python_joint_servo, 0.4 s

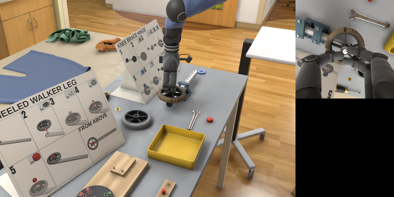R joints 123 32 -134 100 -60 23 31, 804 -250 918, -1 0 -100, -53 85 1, 0, tips 0 -13 159, 15 14 161, -15 3 157. Torso joints 605. Base. Camera 116 740 1585, 55 -66 -51, -77 -64 1
arm.servo_j([2.140, 0.553, -2.347, 1.737, -1.053, 0.405, 0.540])
arm.gripper.move(0.000)
arm.move_thumb(0.000, -0.013, 0.159)
arm.move_index(0.015, 0.014, 0.161)
arm.move_middle(-0.015, 0.003, 0.157)
torso.move(0.605)
base.move(0.000, 0.000, 0.000)

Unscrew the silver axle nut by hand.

arm.servo_j([2.200, 0.502, -2.459, 1.762, -0.936, 0.440, -0.251])
arm.move_thumb(0.000, -0.006, 0.154)
arm.move_index(0.015, 0.003, 0.156)
